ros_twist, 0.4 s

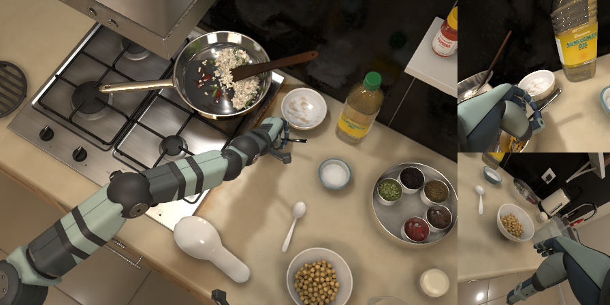R 561 34 129, 0 0 -100, 100 0 0, 81, tips 13 -10 103, 18 89 104, 3 90 105, -11 90 102. L 716 478 45, 44 -11 -89, -39 -92 -8, 0, tips 15 -31 91, 17 -44 92, 5 -37 54, -9 -36 48. Camera 464 -82 1388, 7 38 -92, 98 -22 -2

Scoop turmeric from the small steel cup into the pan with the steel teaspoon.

right_twist: {linear: {x: 0.000, y: 0.000, z: 0.000}, angular: {x: 0.00, y: 0.00, z: 0.00}}
right_gripper: {position: 0.081}
right_thumb: {thumb_x: 0.000, thumb_y: 0.000, thumb_z: 0.000}
right_index: {index_x: 0.000, index_y: 0.000, index_z: 0.000}
right_middle: {middle_x: 0.000, middle_y: 0.000, middle_z: 0.000}
right_ring: {ring_x: 0.000, ring_y: 0.000, ring_z: 0.000}
left_twist: {linear: {x: 0.001, y: -0.024, z: -0.007}, angular: {x: 0.13, y: 0.33, z: -0.27}}
left_gripper: {position: 0.000}
left_thumb: {thumb_x: 0.000, thumb_y: 0.000, thumb_z: 0.000}
left_index: {index_x: 0.000, index_y: 0.000, index_z: 0.000}
left_middle: {middle_x: 0.000, middle_y: 0.000, middle_z: 0.000}
left_ring: {ring_x: 0.000, ring_y: 0.000, ring_z: 0.000}
